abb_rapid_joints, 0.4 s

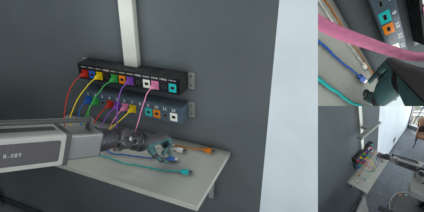R joints 20 70 91 -20 -13 -9, 710 -259 41, 23 -45 -86, 96 0 26, 4, tips 15 31 122, 16 65 122, 6 36 87, -9 31 78, -19 32 71. Torso joints 688. Base. Camera -254 -810 820, 76 45 -46, 49 -87 -5
MoveAbsJ [19.9,69.8,91.5,-19.6,-12.8,-8.7], vmax, fine, tool0;
g_MoveTo 4.1;
Set_thumb [15.2,31.3,121.8];
Set_index [15.5,64.8,122.2];
Set_middle [6.1,36.1,86.6];
Set_ring [-8.6,31.4,78.4];
Set_little [-18.5,32.2,70.6];
Set_torso [688.2];
Set_base [0.0,0.0,0.0];

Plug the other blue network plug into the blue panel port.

MoveAbsJ [18.1,69.2,95.8,-40.6,-12.5,10.2], vmax, fine, tool0;
g_MoveTo 4.0;
Set_thumb [14.8,31.9,122.3];
Set_index [15.1,67.8,122.6];
Set_middle [6.1,36.6,86.9];
Set_ring [-8.6,31.4,77.4];
Set_little [-17.5,32.2,70.6];
